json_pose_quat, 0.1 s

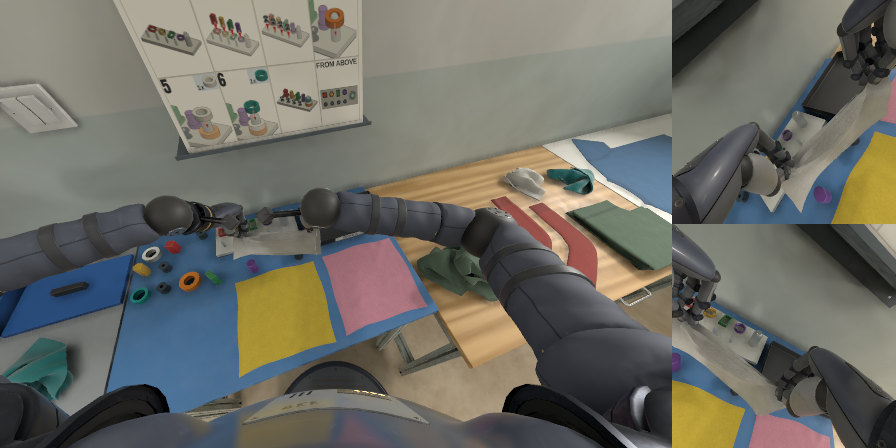R 493 71 168, -1 5 -100, 98 18 0, 0, tips 16 46 122, 20 58 126, 4 55 125, -12 50 121, -28 51 109. L 486 260 153, -1 -6 -100, -99 17 0, 0, tips 12 -44 121, 22 -51 126, 3 -56 126, -13 -47 122, -28 -49 109. Base. Head 0 52. Camera 125 0 660, 62 0 -79, 0 -100 0
{"right": {"position": [0.493, 0.071, 0.168], "rotation": [0.020, -0.640, -0.768, -0.018], "gripper": 0.000, "thumb": [0.016, 0.046, 0.122], "index": [0.020, 0.058, 0.126], "middle": [0.004, 0.055, 0.125], "ring": [-0.012, 0.050, 0.121], "little": [-0.028, 0.051, 0.109]}, "left": {"position": [0.486, 0.260, 0.153], "rotation": [0.023, 0.644, -0.765, 0.016], "gripper": 0.000, "thumb": [0.012, -0.044, 0.121], "index": [0.022, -0.051, 0.126], "middle": [0.003, -0.056, 0.126], "ring": [-0.013, -0.047, 0.122], "little": [-0.028, -0.049, 0.109]}, "base": [0.000, 0.000, 0.000], "head": [0.000, 0.907]}

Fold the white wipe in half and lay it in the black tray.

{"right": {"position": [0.499, 0.064, 0.168], "rotation": [0.016, -0.635, -0.772, -0.022], "thumb": [0.019, 0.068, 0.110], "index": [0.020, 0.039, 0.119], "middle": [0.004, 0.046, 0.121], "ring": [-0.012, 0.049, 0.121], "little": [-0.028, 0.052, 0.109]}, "left": {"position": [0.490, 0.252, 0.153], "rotation": [0.018, 0.649, -0.760, 0.021], "thumb": [0.018, -0.066, 0.111], "index": [0.020, -0.033, 0.118], "middle": [0.005, -0.046, 0.121], "ring": [-0.012, -0.047, 0.122]}, "head": [0.001, 0.907]}
